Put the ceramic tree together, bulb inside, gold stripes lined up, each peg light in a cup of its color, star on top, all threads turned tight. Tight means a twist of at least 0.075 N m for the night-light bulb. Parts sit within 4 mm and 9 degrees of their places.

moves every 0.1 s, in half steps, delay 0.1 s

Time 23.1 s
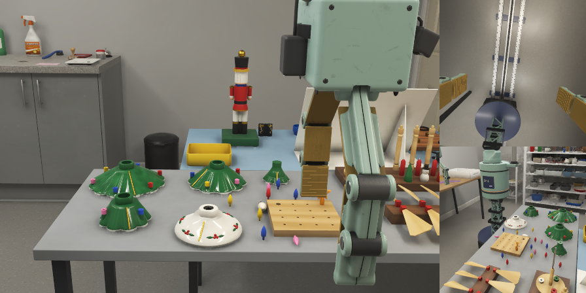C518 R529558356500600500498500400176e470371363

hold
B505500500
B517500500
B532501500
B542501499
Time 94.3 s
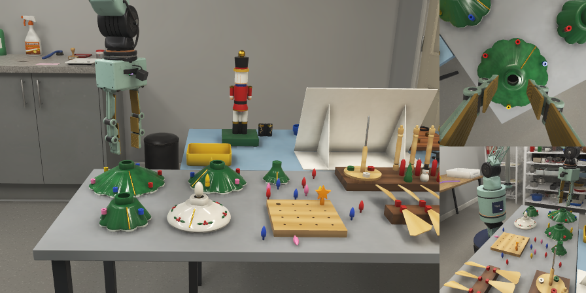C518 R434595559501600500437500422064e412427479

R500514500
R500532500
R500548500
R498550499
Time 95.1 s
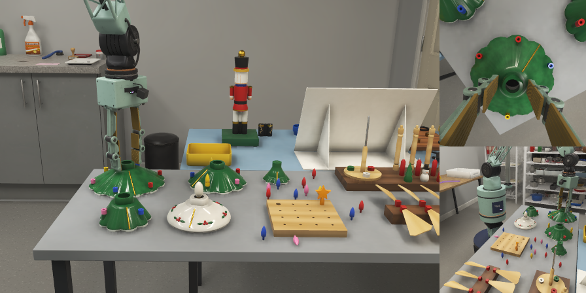C518 R434608559500600499437500422064e414433486

R500500500
R500500500500500500460
R500500500500500500460
R500500500500500500460
hold
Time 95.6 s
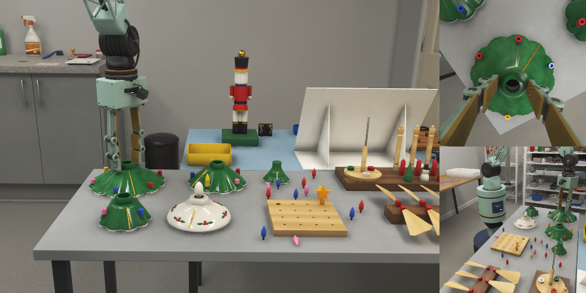C518 R434608559500600500437500422060e414433486

R500500500500500500460
R500500500500500500490
R500500500500500500490
R500500500500500500490
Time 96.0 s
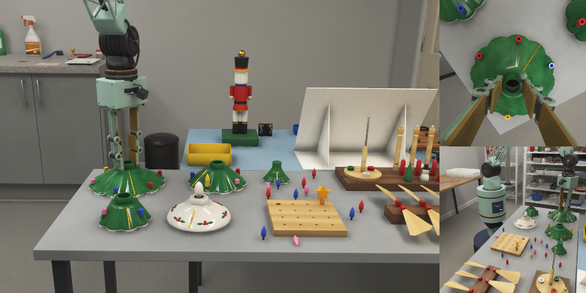C518 R434608559500600500437500422044e414433486

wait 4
R501478498
R504454495
R515424484500504500500
R528408472500510500500
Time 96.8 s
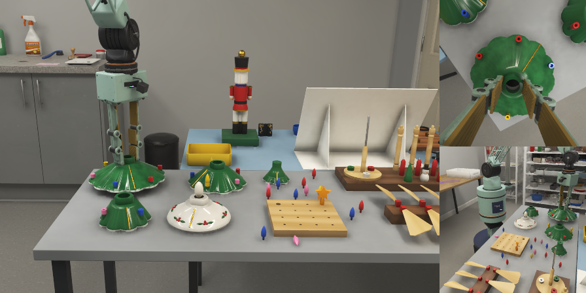C518 R435602558501600500437500422044e413430483

R544408455499514502500
R557426443500518500500
R565446433500522500500
R570458427498524499500
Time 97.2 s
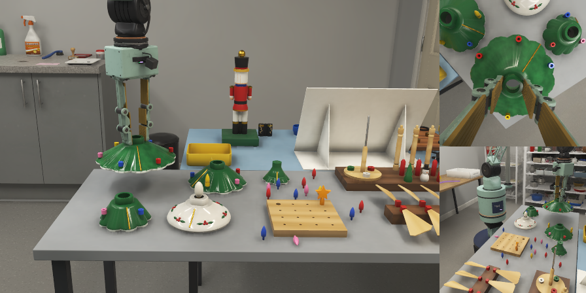C518 R445584547500600501428501430044e416420468

R576470423496524499500
R577480421496524499500
R578488419496524499500
R578492419496526499500
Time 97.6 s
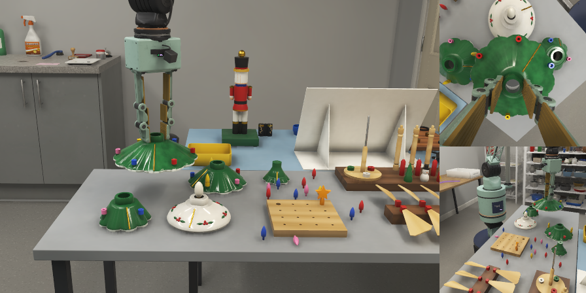C518 R461579530499600501416500445044e422413454

R577496421496526499500
R576498423497524497500
R569500430497522497500
R559498438497520497500
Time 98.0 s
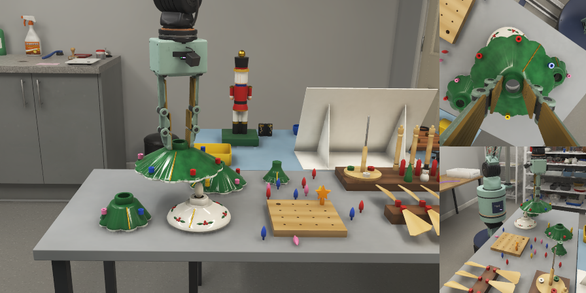C518 R478579513499600501407500462044e429411445

R548498450497516497500
R537498461496510499500
R525498475496506499500
R515498484498506499500
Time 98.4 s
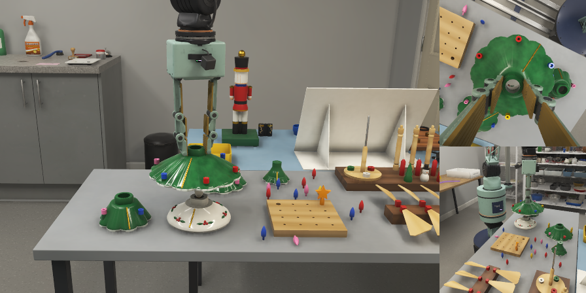C518 R488579503499600500404499472044e434410439

R505498493
hold
hold
hold
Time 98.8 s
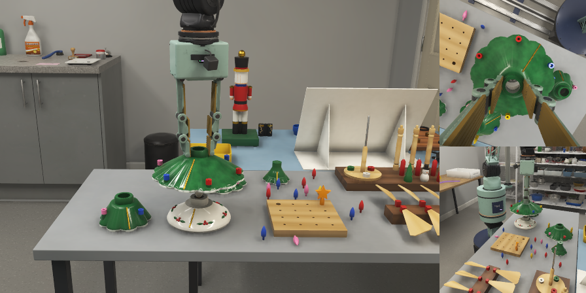C518 R489579502500600500403500474044e435410439

R500516500
R500536500
R502554501
R500556500
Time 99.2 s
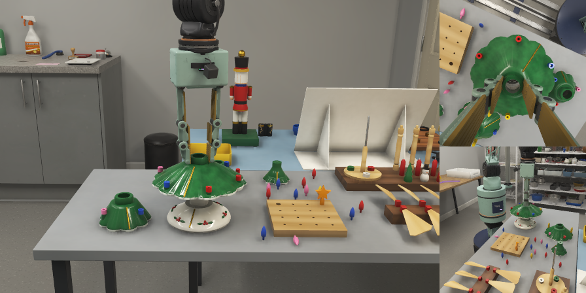C518 R489585502500600500403500474044e437412441

R500546500
R500532500
R500522500
R500518500
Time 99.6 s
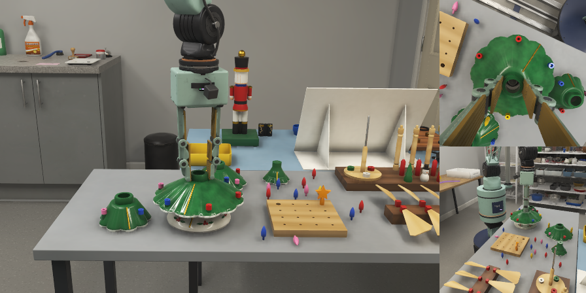C518 R489595502500600500403500474044e442416447

hold
R500498500
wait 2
R500502500500500500514
hold
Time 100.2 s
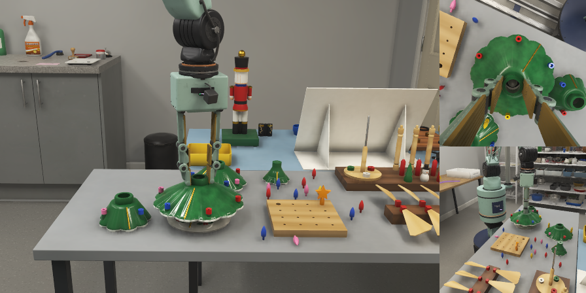C518 R489597502500600500403500474044e443417448

hold
hold
hold
hold
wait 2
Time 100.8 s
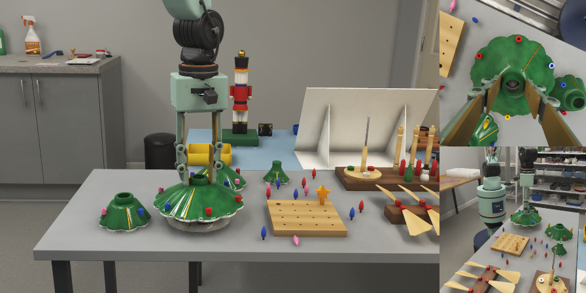C518 R489597502500600500403500474058e443418448

R500488500
R500468500
R516462487500504500467
R546474467500510500500
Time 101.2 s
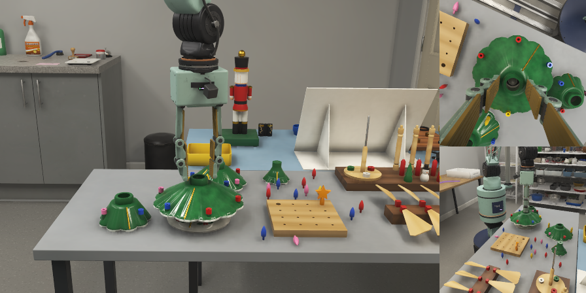C518 R489592501500600500403500475058e442416446

R569498450500514500500
R579518441500516500500
R582534440498518499500
R582540440498518499500
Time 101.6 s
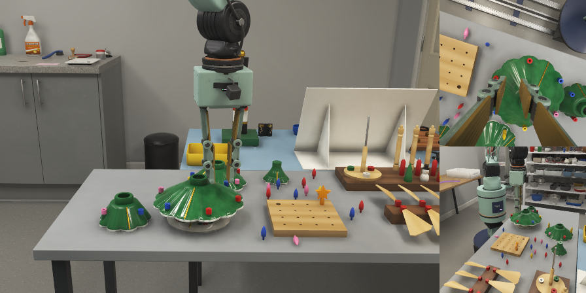C518 R505593490499600501401500485025e448416440

R576538444499516497500
R568534449497514497500
R556528458497512497500
R546524467497510497500
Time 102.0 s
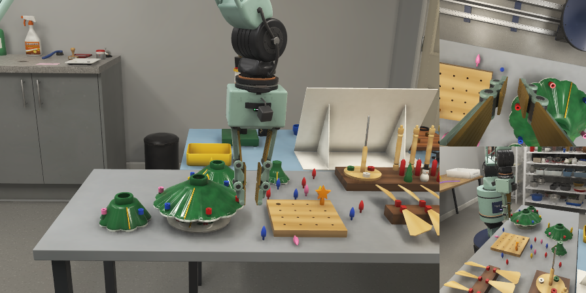C518 R520601479498600501400498497025e462422437

R533516477498508495500
R519510486
R507506492499502497500
R503504497
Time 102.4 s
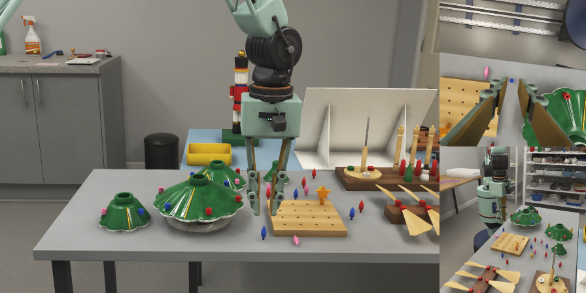C518 R527604474499600500400499502025e468425435

hold
hold
R500518500
R499536502
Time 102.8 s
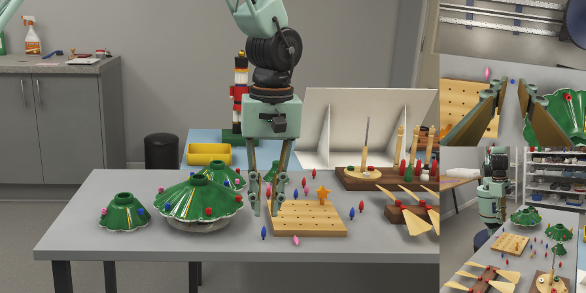C518 R527605474500600500400500502025e468425435

R499552502
R499554502
R500546500
R500530500
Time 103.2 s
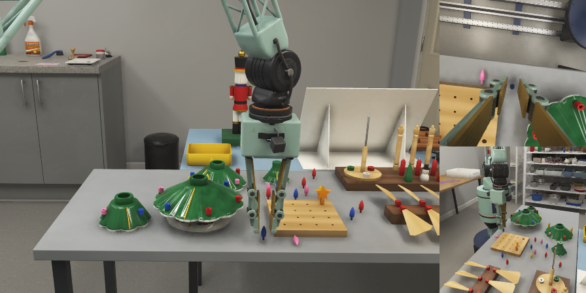C518 R527616474499600500400499502025e474431439

R498514499
hold
hold
R500500500500500500475
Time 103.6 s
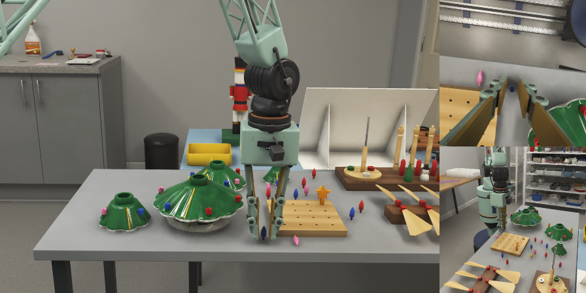C518 R527619474500600500400500502025e476433441

R500500500
hold
hold
hold
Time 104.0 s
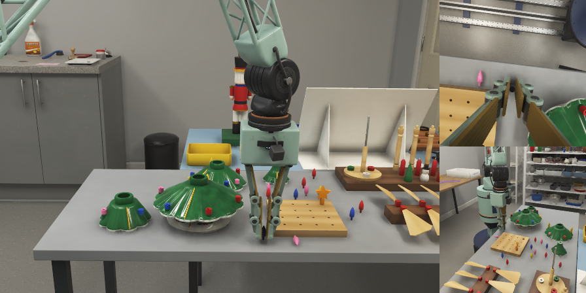C518 R527619474500600500400500502011e476433441

hold
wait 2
R500480500
R496458500
R475436503
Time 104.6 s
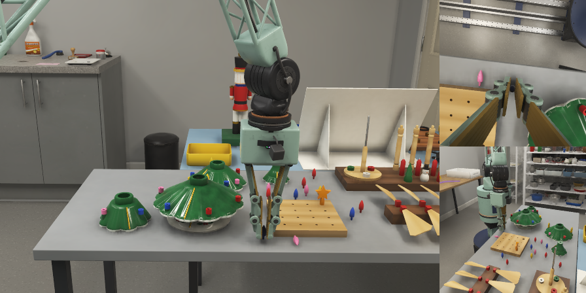C518 R527617474500600500400500502011e475432440

R450430506
R425436511
R409452513
R398466513
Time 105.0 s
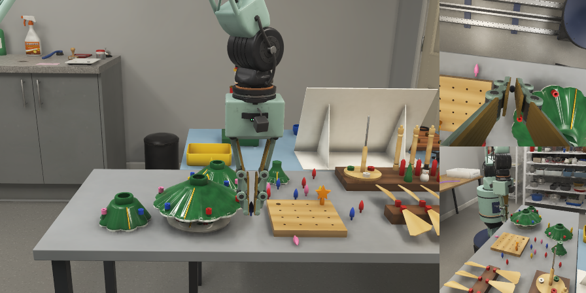C518 R517603475501600501400501502011e461421436

R396470512
R397474515
R398476513
R408480510
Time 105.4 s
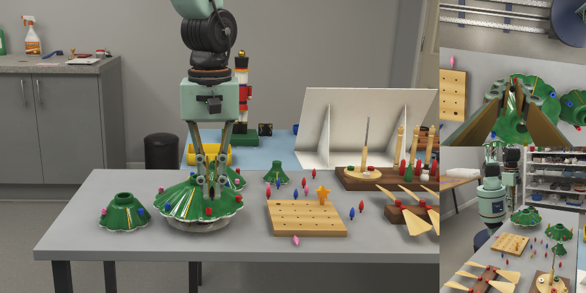C518 R494596479502600500400502502011e445412435

R421482509
R437486507
R450490506
R468494504
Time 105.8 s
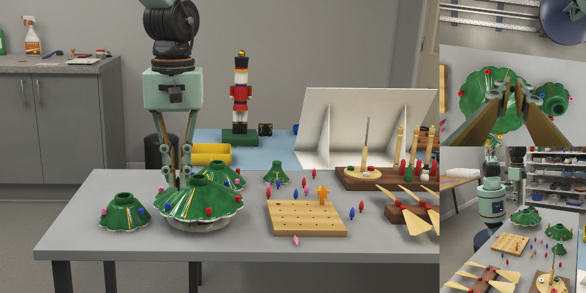C518 R477591481502600500400502502011e433407433

R481496503
R491498501
hold
hold
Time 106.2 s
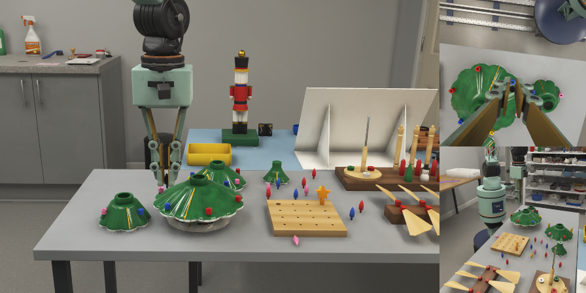C518 R471590481500600500400500502011e430406433

hold
R501520503
R500540504
R500550504
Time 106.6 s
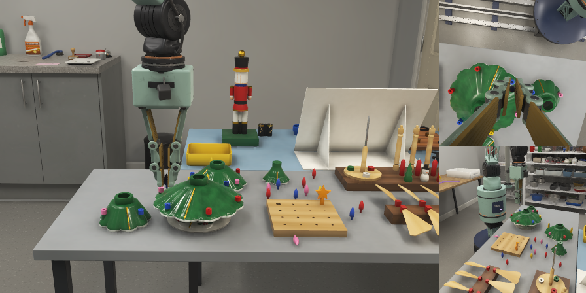C518 R471592481500600500400500502011e431407434

R499542502
R500534500
R500522500501500498511
R500510500
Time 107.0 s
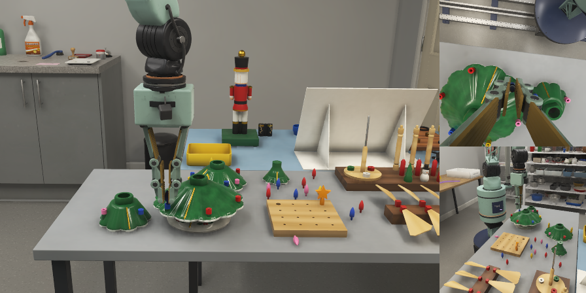C518 R472601482499600499400499502011e437412441

hold
hold
hold
hold
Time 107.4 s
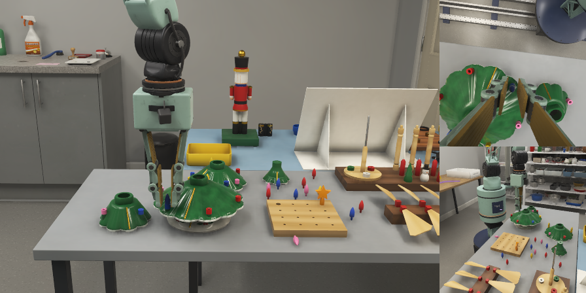C518 R472603482500600500400500502022e437412442

R500478500
R505456504500498500503
R525442519500496500500
R552446538500494500500
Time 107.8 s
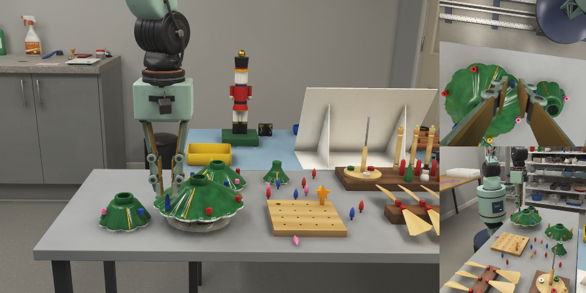C518 R472596483501600500400501501025e435410439

R572462552499492502500
R585486562499490502500
R592502567500490500500
R593504565501488498500
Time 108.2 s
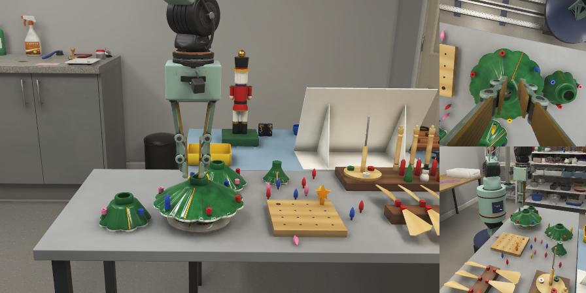C518 R489589495499600500400499495025e438411439

R592508567501488496500
R592510567501490496500
R590512566501490496500
R591514564503488497500
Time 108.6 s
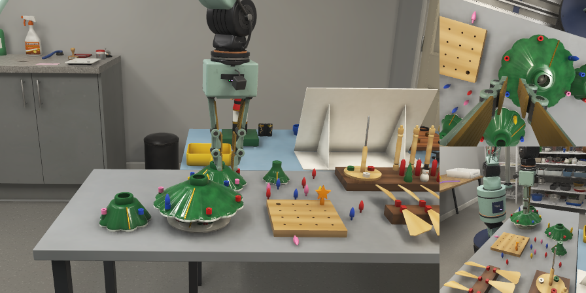C518 R509590509498600499401498486025e450421449

R588520565503488497500
R587524563504490495500
R577532555502492494500
R564534545502492494500
